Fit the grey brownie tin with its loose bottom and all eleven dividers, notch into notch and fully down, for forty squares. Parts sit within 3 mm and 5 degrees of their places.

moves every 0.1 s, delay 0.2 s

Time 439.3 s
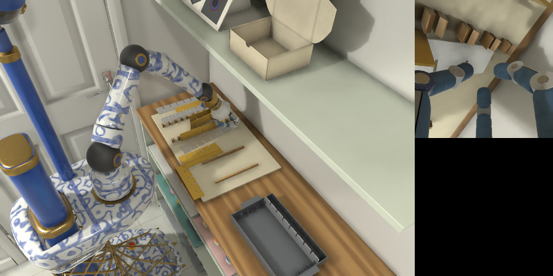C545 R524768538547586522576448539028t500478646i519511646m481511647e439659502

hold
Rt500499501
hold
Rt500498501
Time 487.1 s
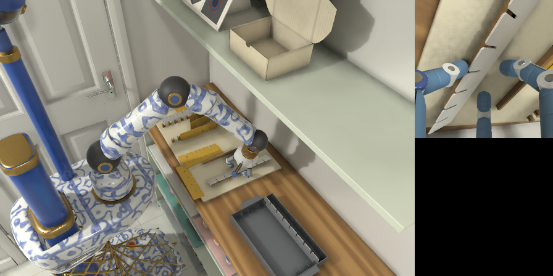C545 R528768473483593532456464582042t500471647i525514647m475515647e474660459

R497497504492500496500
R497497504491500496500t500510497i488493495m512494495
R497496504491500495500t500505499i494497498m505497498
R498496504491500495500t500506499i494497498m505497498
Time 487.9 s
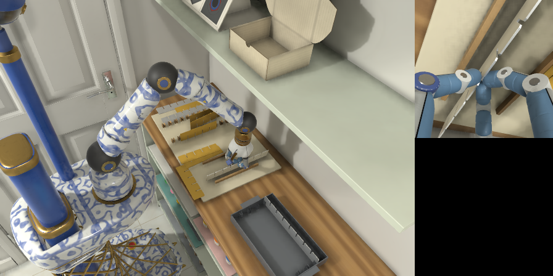C545 R527765476495599511453488587001t500489642i506503640m493503640e465655470

R499499502494500497500t500507497i492495496m509495496
Rt500509496i490494495m510495495
Ri490494494
R500499500t500510496m510494494
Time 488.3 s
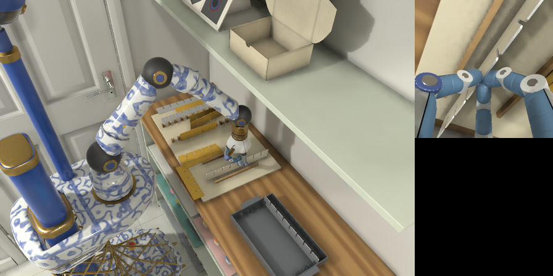C545 R527765477499600501452499588000t500489643i506503641m494503641e461654474

Rt500510495i489494493m511494493
hold
Rt500510495
hold
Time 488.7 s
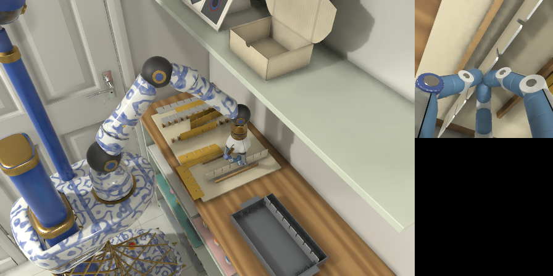C545 R526764477500600500452500588000t500490644i506503642m494503642e460654475

Rm512493493
hold
Rt500511495i488493493
R500496500t500511494
R500490500m512493492
R500481500t500512494i487492492m513492492
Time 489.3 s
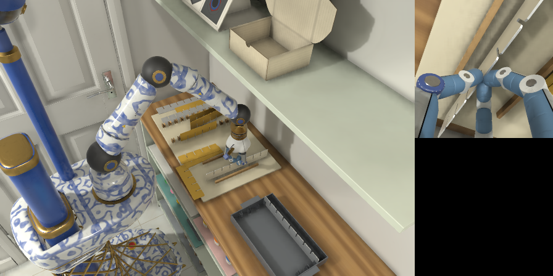C545 R526764477500600500452500588000t500490644i506504642m494503642e460654475

R499472500
R502464495500504500500i487492491
R507460484499511500500t500513493i486492491m514492491
R514467470500519500500e498496493
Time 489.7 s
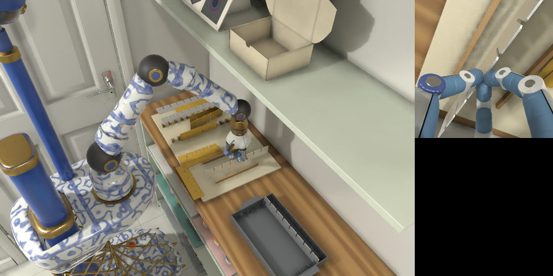C545 R526757477500600500452500588000t500490645i505504643m494503643e458651473

R520482454500525500500
R523494445500529501500
R524499444500530501500
R524500446500531500500
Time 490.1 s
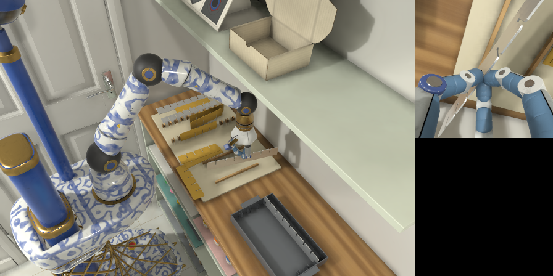C545 R531744466501600500475500597000t500491645i505504643m494504643e457649470

R523501448500530500500
R522500448499530500500
R522500448499530500500e526521485
R522500448500530499500e526524482
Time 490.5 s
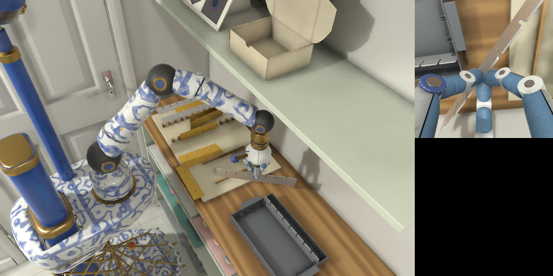C545 R541744443499600500519500598000t500491645i505504644m494503644e467655464

R523500447500530499500
R523500447500530500500
R522500448500528500500
R519505455500524500500
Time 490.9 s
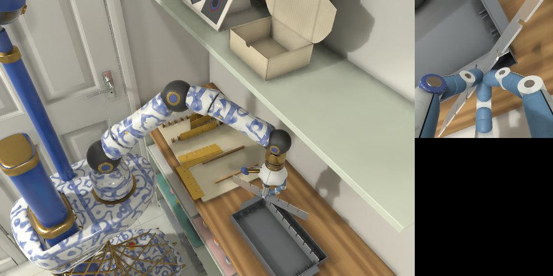C545 R549744424499600500554501584000t500491645i505504644m494504644e478665456

R514514466500519499500
R509520479500513499500i486491490
R504519491500508499500
R501513498
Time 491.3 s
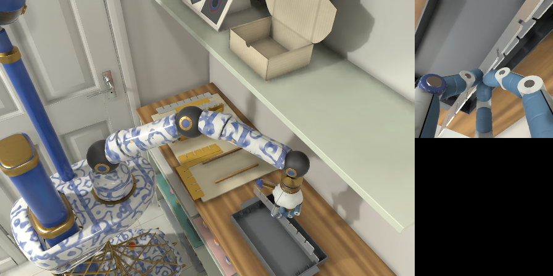C545 R558747403498600500583502556000t500491645i505504644m494503644e487677442

hold
R500501501
hold
hold
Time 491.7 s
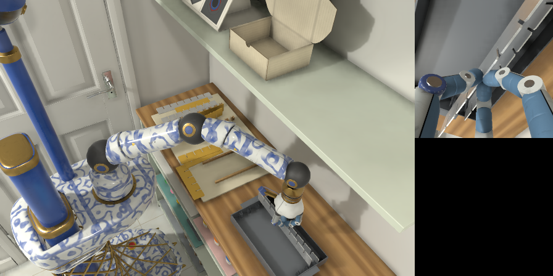C545 R559753401499600500587501550000t500491645i505504643m494503644e488681440

R500500501498498502500
R501501502496497504500
R500503503
R499506503501499502500
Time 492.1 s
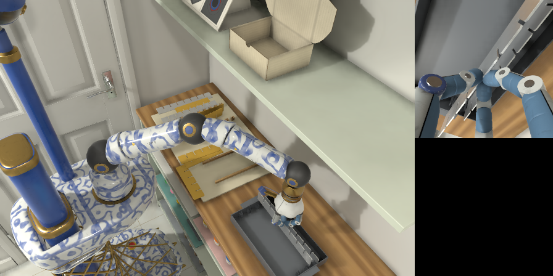C545 R559753401497600498586503551000t500491645i505504643m494503644e489681440

R499507502503500502500
R500507500
R500505499501500501500
R500503498
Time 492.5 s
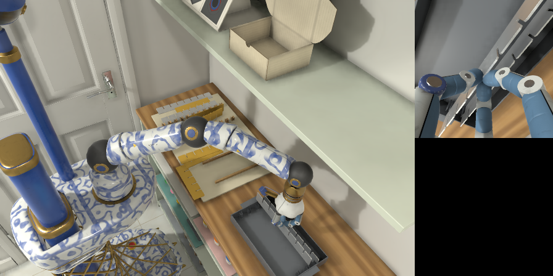C545 R559756402494600498585506552000t500491645i505504643m494503644e490684440

R502502496
R503501495
R502502496500500499500
R500504498499500499500
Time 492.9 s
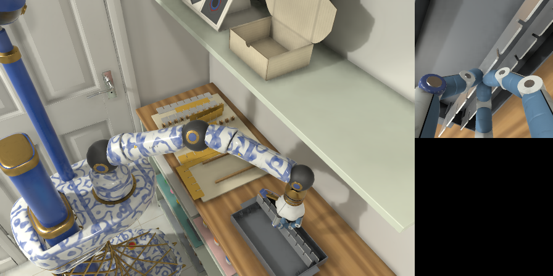C545 R559757401493600499585506552000t500491645i505504643m494503644e491686438

R499507501498500499500
R499509502497500498500
R499511502
R498512502
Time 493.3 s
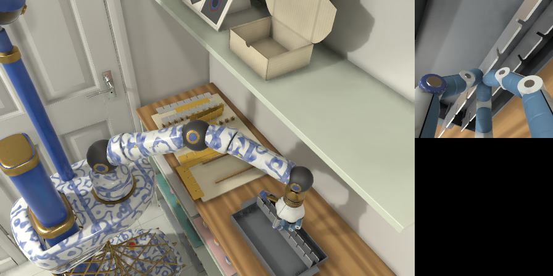C545 R559759400495600497585506552000t500491645i506504644m495503643e491686438

R499513501499500500500
R500510501
R500505501
Re501502503
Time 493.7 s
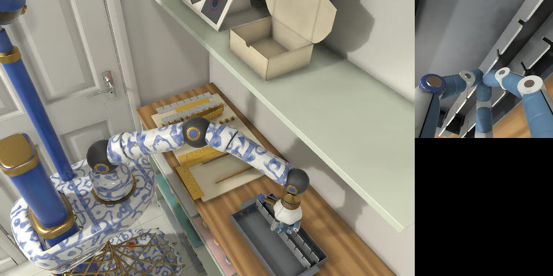C545 R559764401496600495585506552000t500491645i505504643m494503644e491686441

Rm514492490
hold
Rt500510495i490494493m511494493
Rt500503498i496498498m504498498
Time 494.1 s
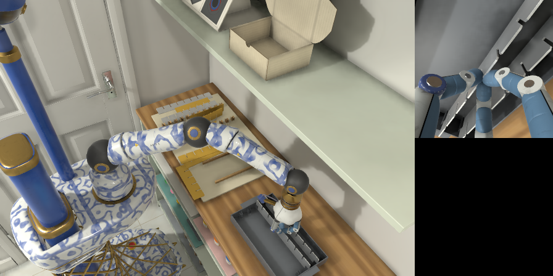C545 R559765401496600495585506552000t500491645i505504643m494503644e491687442

Rt500499500i501500500m499500500
Rt500499500i501501500m499501500
Rt500499500i502501500m499501500
Rt500499500m499501500
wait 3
R501500500
hold
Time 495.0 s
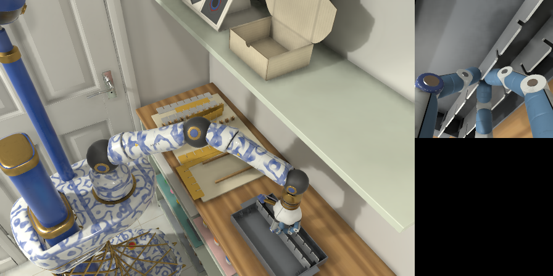C545 R559765401496600495585506552005t500488645i508505644m492505644e491687442

R501500501
hold
hold
hold
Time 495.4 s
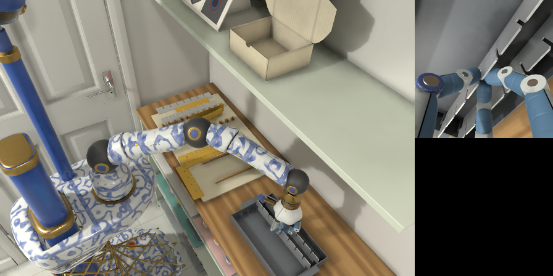C545 R559765401496600495585506552005t500488645i508505644m492505644e491687442

hold
Rt500495500i505502500m495502500
Rt500494500i507503501m493504501
R500499500t500494501i507504502m493504502
Ri505503502m495503502
Ri504502502
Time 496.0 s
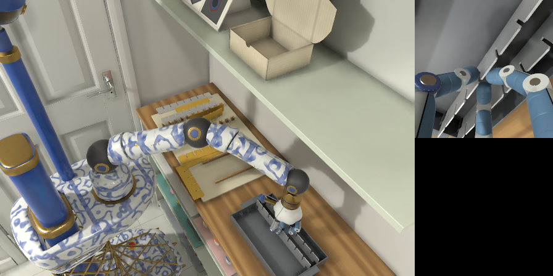C545 R559765401496600495585506552012t500484645i511507644m489507644e491687442

Rm498501501
hold
Rt500499500
hold
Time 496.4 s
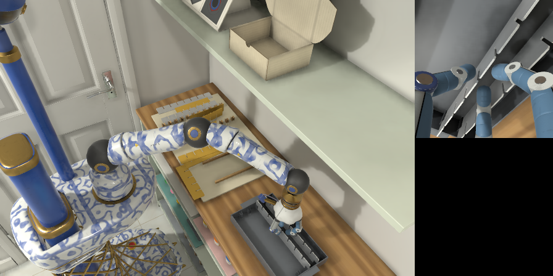C545 R559765401496600495585506552023t500480646i517510646m483510647e491687442

hold
R500493500t500498500i502501500m498501500
R500484501
R496476506500500497500m498501500
R492473514501499494500
R484478529501498490500
R477487542500498486500e463446544
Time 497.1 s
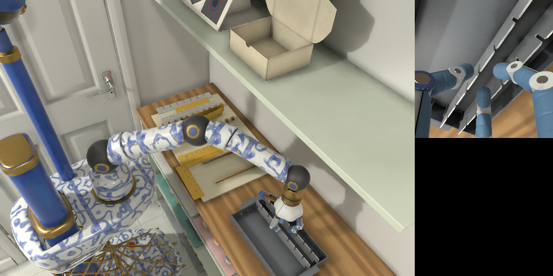C545 R559760402497600495585505552027t500478646i519511647m482511647e490683443

R470494553500498483500e452444545
R465498556501498482500e446448534
R464500556502498482500e444453520
R464501556502498483500e446459507
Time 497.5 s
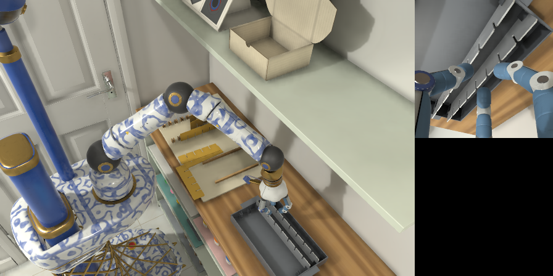C545 R552753418517598496583487555028t500478646i519511647m481511647e475662459

R465501557503497484500e451466495
R465502556504497487500
R466501554504497490500
R468501553505496494500
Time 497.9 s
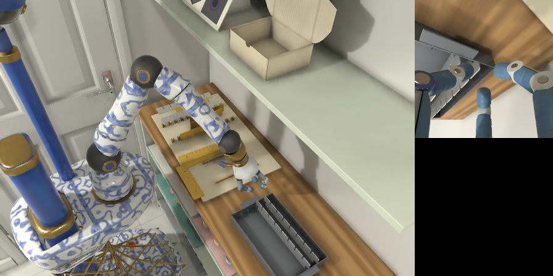C545 R538753443543590501574465557028t500478646i519511647m481511647e453644463

R469501554506496498500
R469501555506495501500
R469501557507495502500
R469500557508495503500
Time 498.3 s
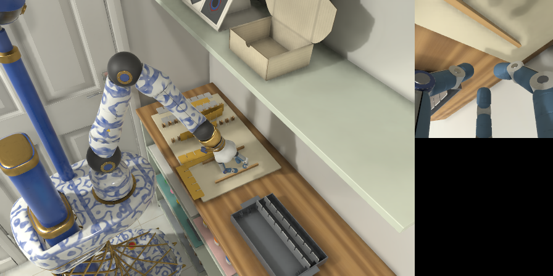C545 R525753466552585509567453558028t500478646i519511647m481511647e441637456

R470500557508495503500
R469500558507494504500e491499512
R470500557507494505500e488500522
R471500556507494505500e485502528
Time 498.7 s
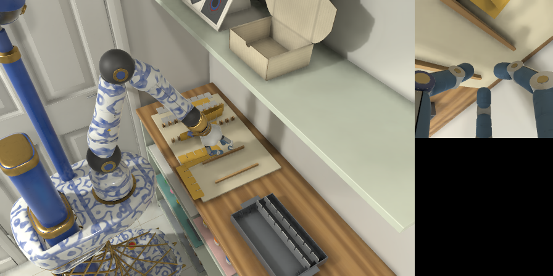C545 R512753490548585521564450558028t500478646i519511647m481511647e436636457

R471499557506495506500e483504530
R470499558505495506500e482505530
R469499558503495506500e481506530
R468499559503496504500e480508530
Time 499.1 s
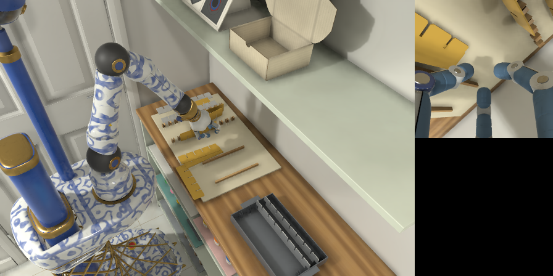C545 R500754513540586531564449558028t500478646i519511647m481511647e430636467

R468498559502497502500e476510531
R468499559502497500500e472512532
R469499556502497499500
R471500552501498498500
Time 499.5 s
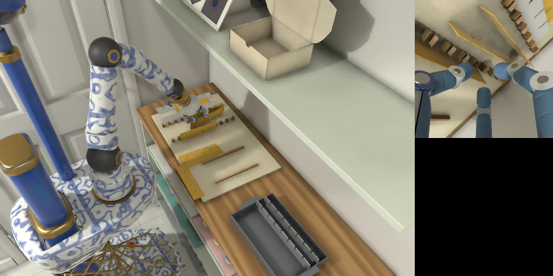C545 R487754537533587536563451560028t500478646i519511647m481511647e421640481

R475504543501499497500
R480509534501499497500
R489513520501499497500
R496515508
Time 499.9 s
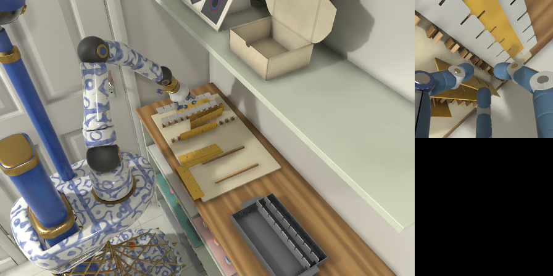C545 R475754558535586537560449561028t500478646i519511647m481511647e408647494

R499511501
hold
hold
hold
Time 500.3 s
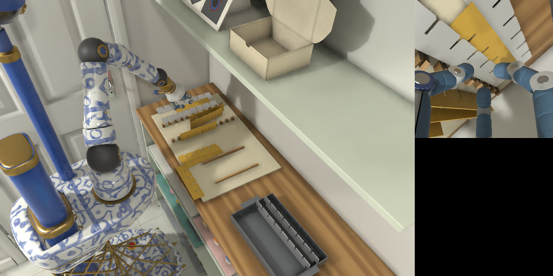C545 R473760564537585538559447562028t500478646i519511647m481511647e407650498

hold
R505507500
R510513501
R509516500
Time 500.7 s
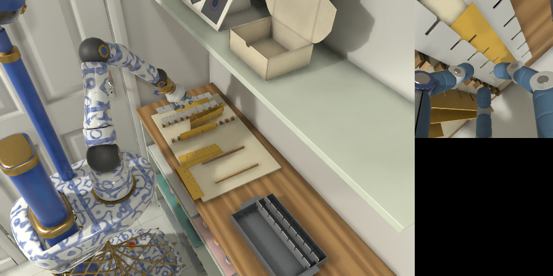C545 R473760564536585538558447562028t500478646i519511647m481511647e408650498

R503514500
R500511500
R500509500
R500507500
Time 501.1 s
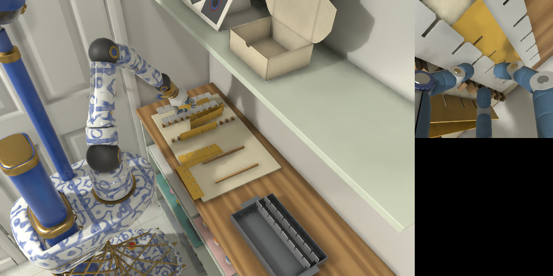C545 R475766564536585538558447562028t500478646i519511647m481511647e415652500

R500505499
hold
R500501500
hold
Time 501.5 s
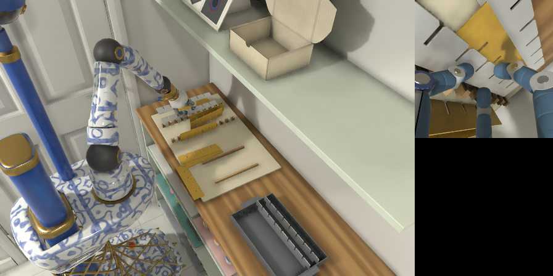C545 R475769564536585538558447562028t500478646i519511647m481511647e418653501

hold
R500501500
R500502500
hold
Rt500498501
hold
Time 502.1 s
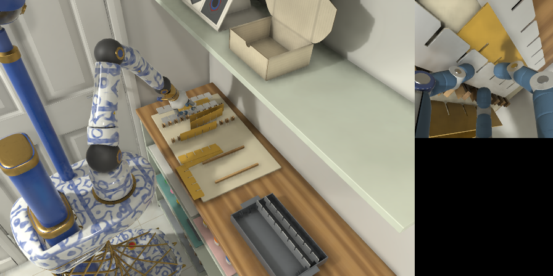C545 R475769564536585538558447562027t500479646i519511647m481511647e419653501

Rt500497502
R499501500
R494501499t500496502
R488501497
R482501496t500494502
R478501496
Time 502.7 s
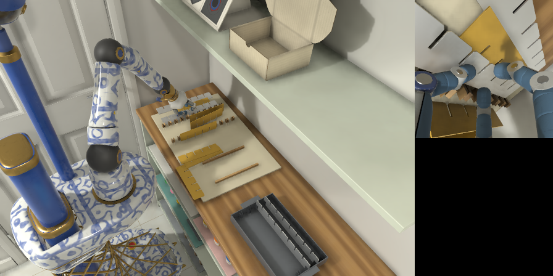C545 R474770564536585538558447562026t500481646i519511647m481511647e419653501

R476501495t500494502
R473501495t500493502
R472501494t500492502
R472502495
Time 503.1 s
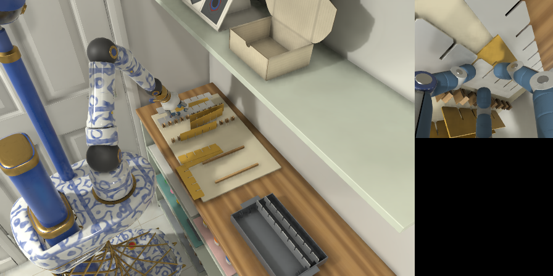C545 R465769562536585539558447561026t500481646i519511647m481511647e414651499

R472502495t500492502
R473502494t500492503
R474501495t500491503
R476502495t500491503
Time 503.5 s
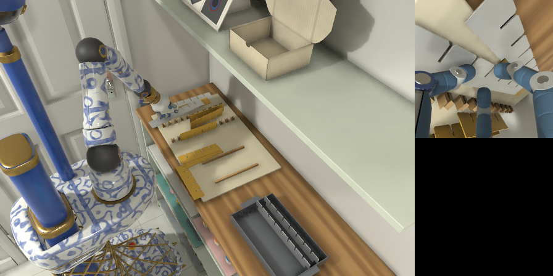C545 R454769560536585539558447561026t500480645i519511647m481511647e406650497

R479502496t500491503
R483501496t500491503
R489499498
R495497499t500491503
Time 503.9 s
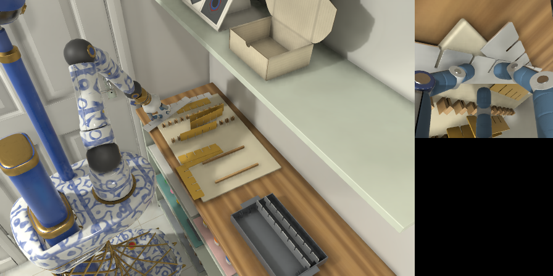C545 R445769558536585539558447561027t500479646i519511647m481511647e397649495

R499492500t500492503
R500487500e469507494
R499480501t500499500e463508491
R499477501t500506498
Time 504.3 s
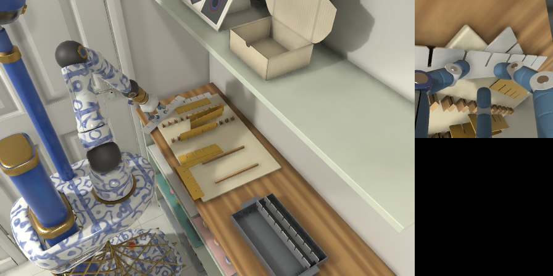C545 R443767557536585538558447562032t500471649i519511647m481511647e390650493

R500484500t500507498
R501494500t500506498
hold
hold
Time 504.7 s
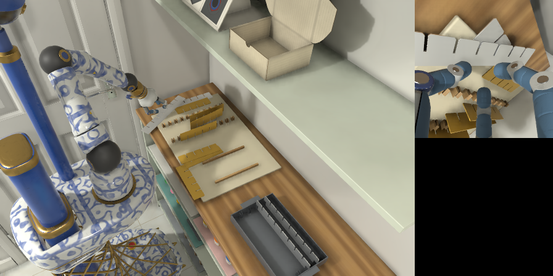C545 R443760558536585538558447562029t500476648i519511647m481511647e379652490

R500498499498499502500
R499497499496498504500
R499495499493497507500
R500494498490497509500
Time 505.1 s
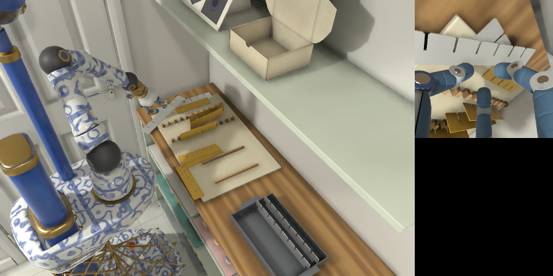C545 R443759557535586537559449563028t500478647i519511647m481511647e378652490

R500493498487496511500
R500493497484494513500
R500492497482494515500
R500492497482494515500e520511523
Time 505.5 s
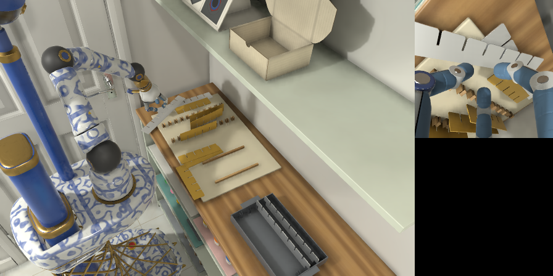C545 R442757556521595525561468572028t500478647i519511647m481511647e379654492

R500493497484494513500
R499494498486495510500
R500495498489496508500
R500496498492497506500
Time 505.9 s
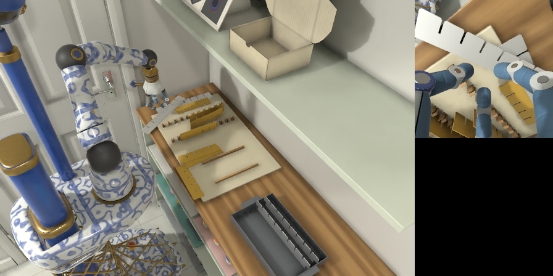C545 R442754554501600502558498581028t500478647i519511647m481511647e386658500

R500497499495499504500
hold
R500500500500500500500
hold
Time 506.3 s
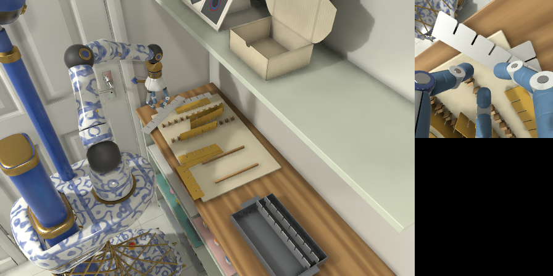C545 R442752553494599491555511583028t500478647i519511647m481511647e391660505

hold
Rt500499500
Rt500491503i508505503m492504503
R500500500t500474506i524514506m476514506
Rt500455503i541524503m459524503
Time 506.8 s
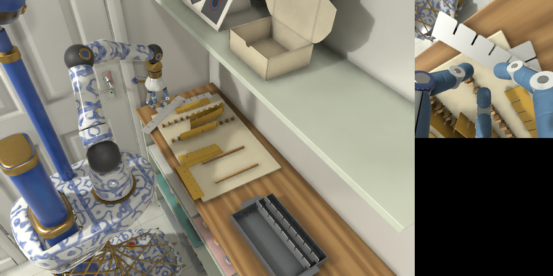C545 R442752553494599491555511583028t500478647i519511647m481511647e391660505

Rt500453498i543525497m457525497
Rt500466494i531518494m469518494
Rt500482495
hold
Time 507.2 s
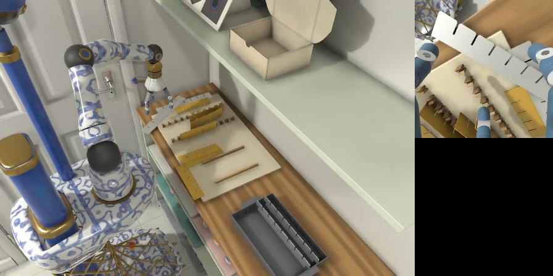C545 R442753553494599491555510583125t500429650i561535650m439535650e391660505

hold
hold
R500500500t500506500i498499500m502499500
R500501500t500514500i493496500m507496500
